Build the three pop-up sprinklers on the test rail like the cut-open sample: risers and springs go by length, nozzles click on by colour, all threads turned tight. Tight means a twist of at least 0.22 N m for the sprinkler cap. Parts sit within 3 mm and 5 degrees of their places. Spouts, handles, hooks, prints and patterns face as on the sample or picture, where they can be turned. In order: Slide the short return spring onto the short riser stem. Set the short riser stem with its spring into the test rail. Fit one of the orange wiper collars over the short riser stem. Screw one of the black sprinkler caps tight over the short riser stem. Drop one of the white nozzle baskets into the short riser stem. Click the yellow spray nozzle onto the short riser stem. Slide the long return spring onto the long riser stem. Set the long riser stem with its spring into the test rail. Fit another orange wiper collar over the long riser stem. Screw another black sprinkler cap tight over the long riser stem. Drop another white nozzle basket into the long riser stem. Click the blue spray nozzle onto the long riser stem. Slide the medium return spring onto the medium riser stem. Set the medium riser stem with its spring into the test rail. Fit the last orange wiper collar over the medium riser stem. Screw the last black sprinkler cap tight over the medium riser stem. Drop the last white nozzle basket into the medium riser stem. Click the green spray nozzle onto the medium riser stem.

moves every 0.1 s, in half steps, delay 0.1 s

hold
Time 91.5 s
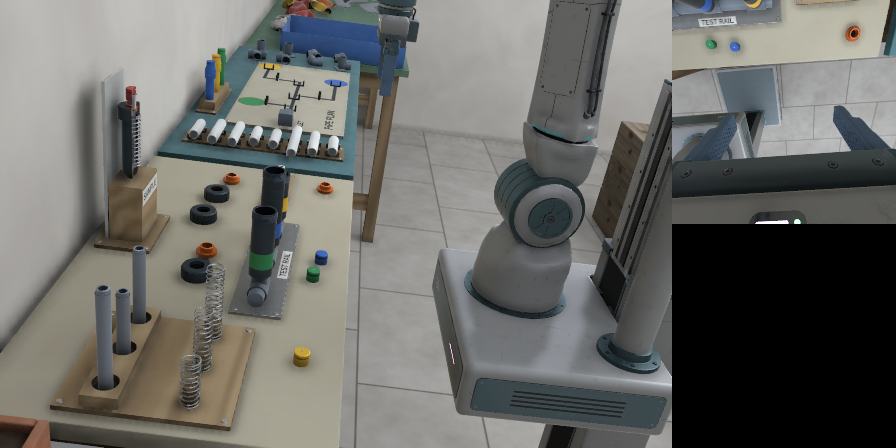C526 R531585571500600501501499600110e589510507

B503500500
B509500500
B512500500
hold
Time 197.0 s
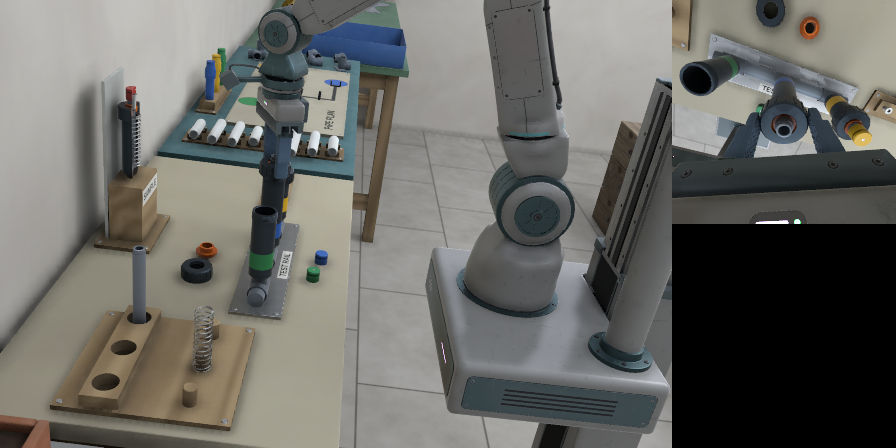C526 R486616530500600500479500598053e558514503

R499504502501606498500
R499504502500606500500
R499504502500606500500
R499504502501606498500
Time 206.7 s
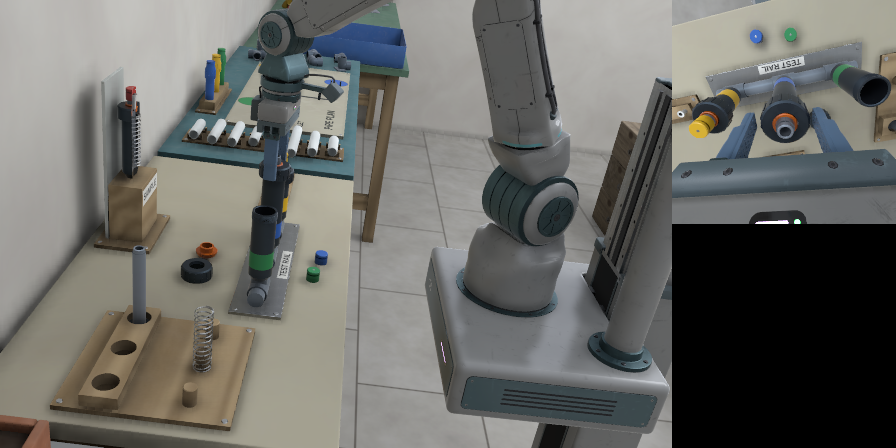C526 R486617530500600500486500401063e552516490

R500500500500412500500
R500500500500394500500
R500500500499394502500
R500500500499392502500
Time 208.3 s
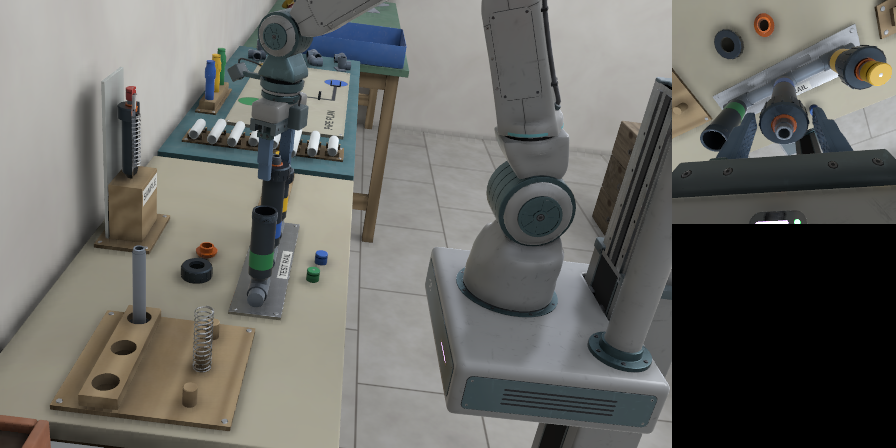C526 R486617530500600500519500598063e557514503

R500500500500394500500
R500500500499394502500
R500500500499392502500
R500500500500392500500
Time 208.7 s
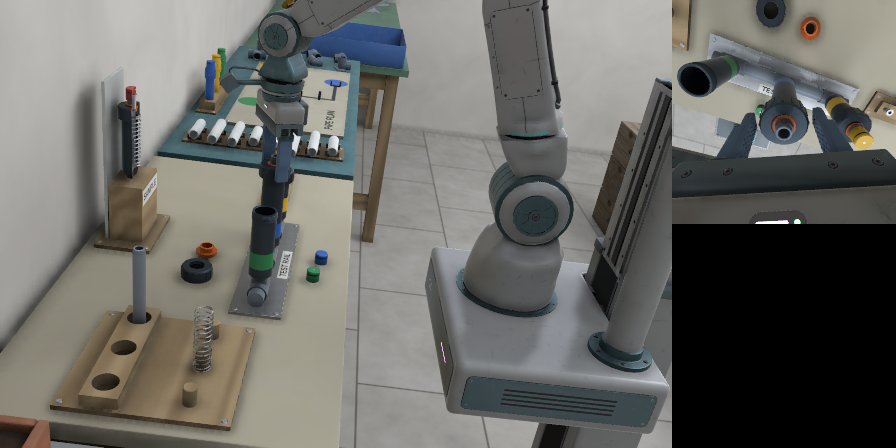C526 R486617530500600500443500582063e558514505

R500500500500394500500
R500500500500394500500
R502498501499394502500
R501498498499394502500e503500500
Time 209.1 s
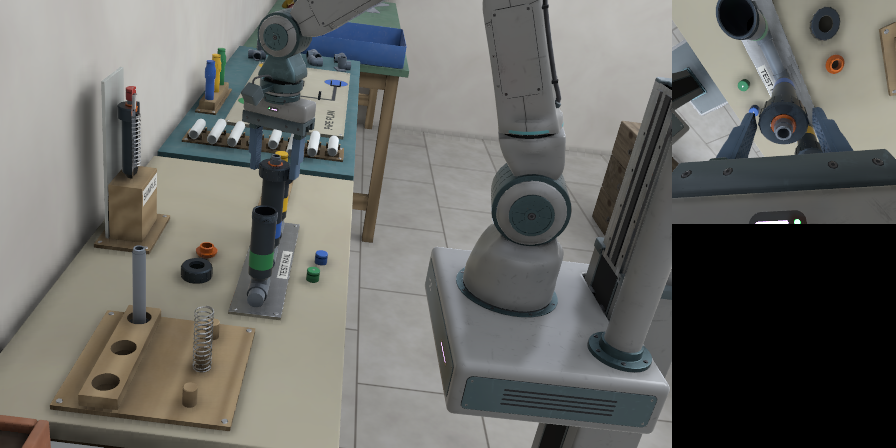C526 R486617530500600500401500517063e558514507

R501500498500392500500
R500500500500392500500
R500500503499400502500
R500500500499438502500
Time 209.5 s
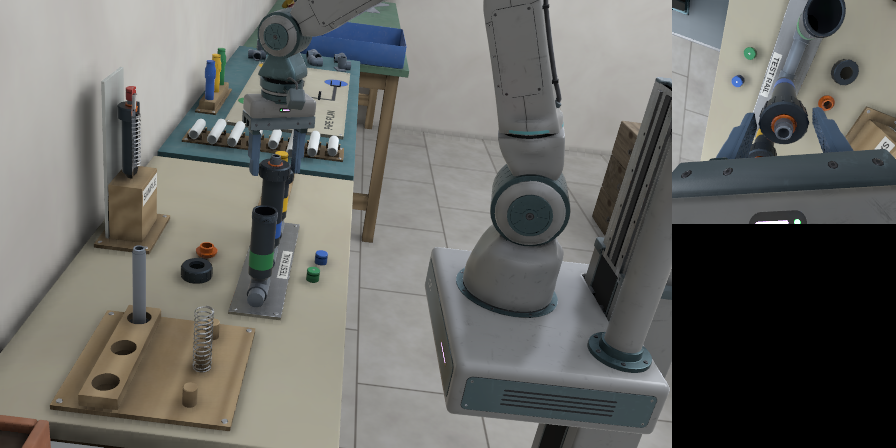C526 R486617530500600500418500443063e559514508

R501500498500476500500
R500500500
hold
R500500500500502500484
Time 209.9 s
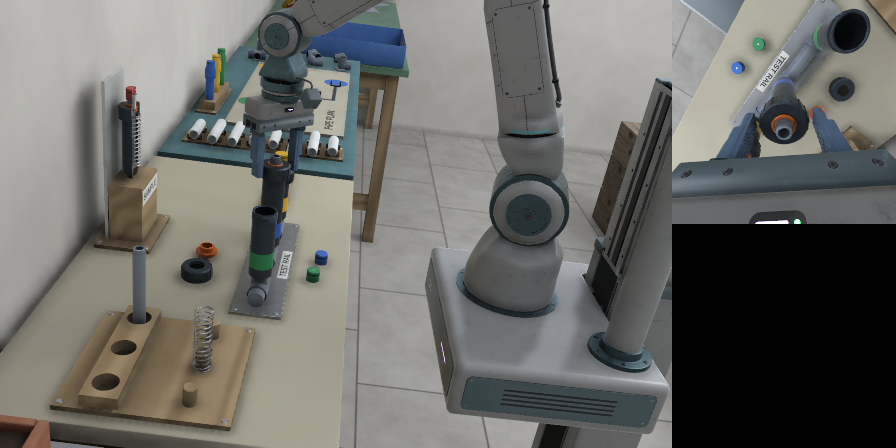C526 R486617530500600500425500434063e559514508

hold
R500500500
hold
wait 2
R500500500500542500500
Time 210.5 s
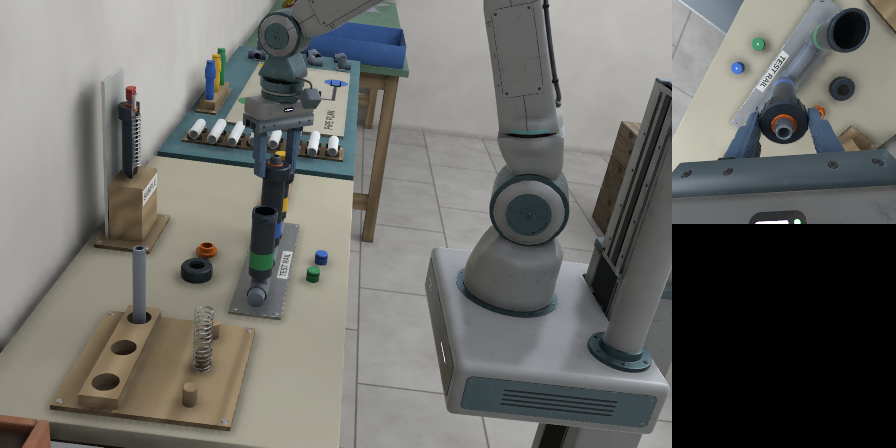C526 R486617530500600500424500435053e559514508

R500500500500586500500
R500500500501604498500
R500500500501604498500
R500500500501604498500
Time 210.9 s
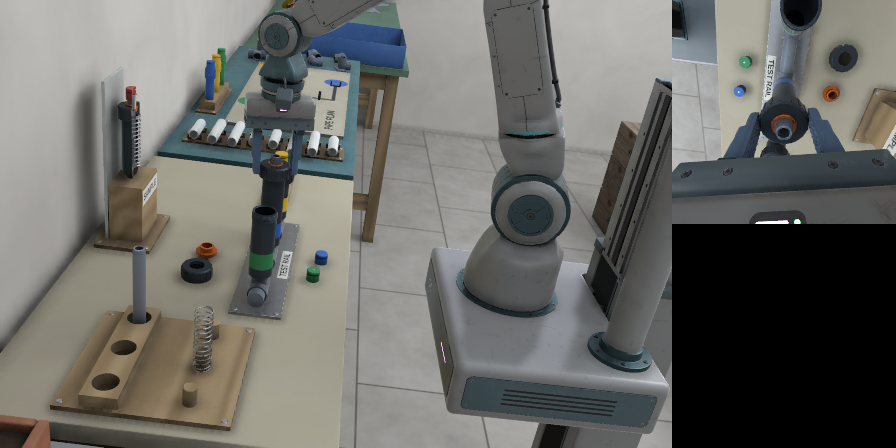C526 R486617530500600500400500498053e558514506

R500500500501604498500
R500500500501604498500
R500500500500604497500
R500500500500604497500
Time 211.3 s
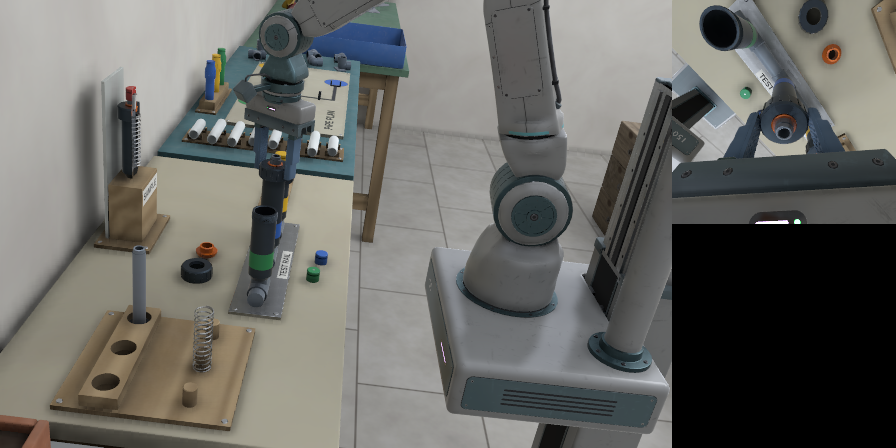C526 R486617530499600500427499569053e558514505

R500500500500604497500
R500500500500604497500
R500500500498606499500
R500500500500606500500
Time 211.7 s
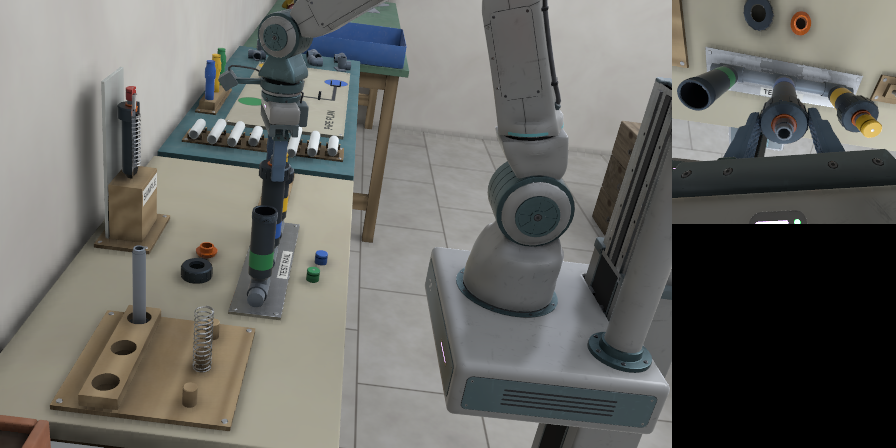C526 R486617530500600500496500600053e557514503

R499500502500604500500
R499500502500604500500
R499500502500604500500
R499500502500604500500
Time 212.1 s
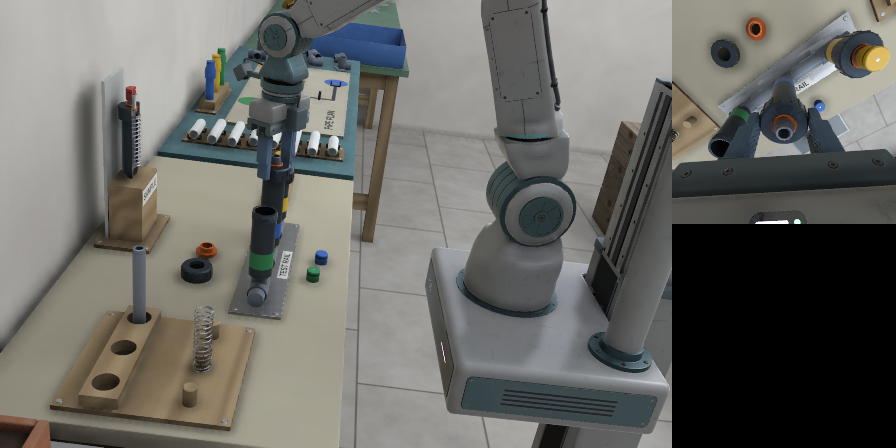C526 R486617530500600500567500574053e557514501

R499500502501604498500
R499500502501604498500
R499500502501604498500
R500500503500606497500e490504481
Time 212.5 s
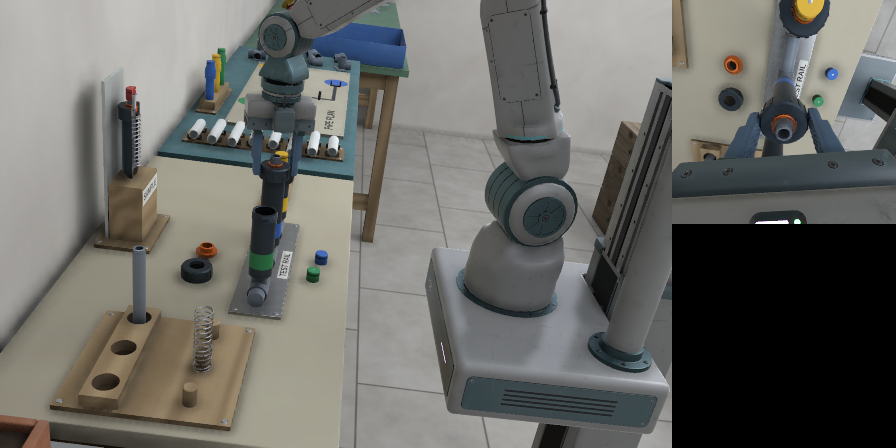C526 R486617530499600500600501506053e556515499

R500500503500606497500
R500500503500604497500
R500500503500604497500
R500500503500604497500
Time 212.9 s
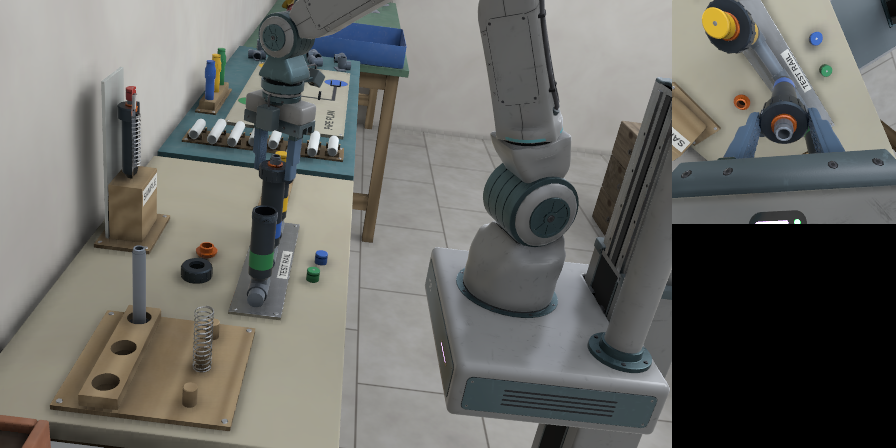C526 R486617530499600500575501434053e555515495

R500500503500602497500
R500500503498586499500
R499500502500570500500
R499498502500558500500
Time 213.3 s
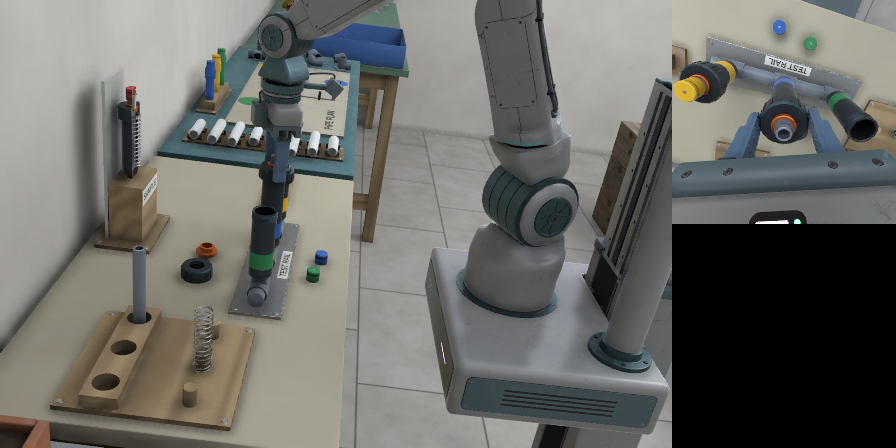C526 R486618530500600500521500402053e553516492

R500498503500550500500
R500498503500540500500
R500498503500532500500
R500498503500524500500
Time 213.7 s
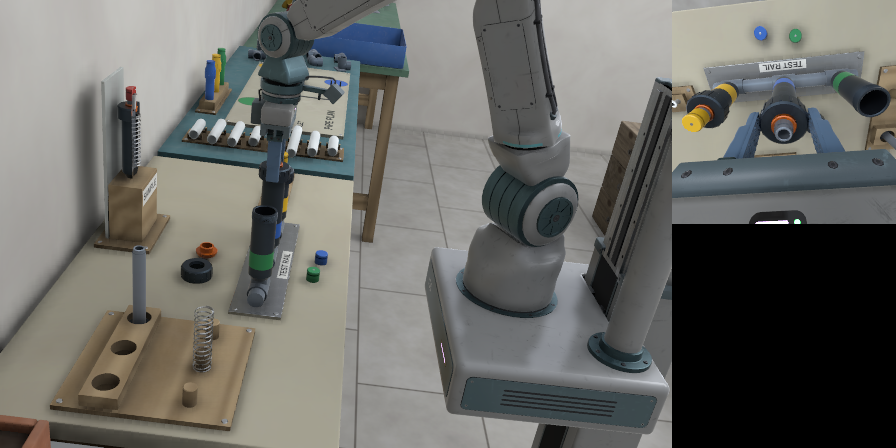C526 R487618530500600500492500400053e552517490

hold
hold
R499500502500504500510
hold
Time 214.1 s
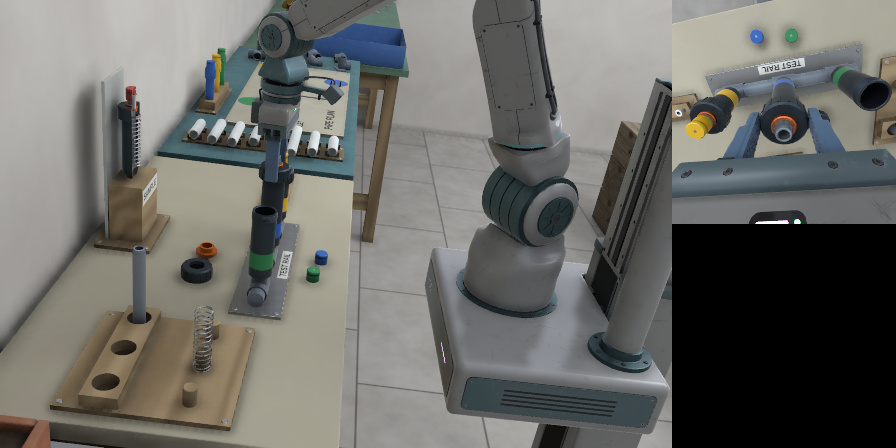C526 R487618530500600500487500401064e552517490

hold
hold
R500494500
R500472500
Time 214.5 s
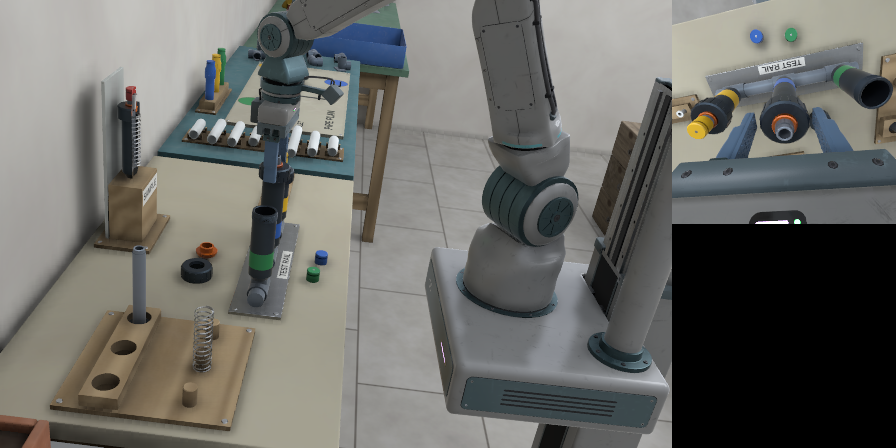C526 R486617530500600500486500401063e552517490

R500448503499496502500
R499436513499484502500
R499442528500472500466
R498466551500464500500
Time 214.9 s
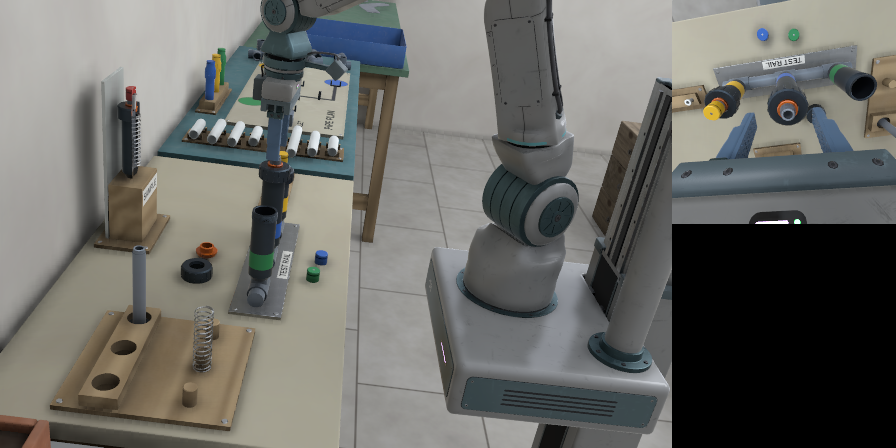C526 R486605533500600500497500400049e558514493

R499490568500462500500
R499510577500462500500
R498520578500462500500
R499526577500460500500
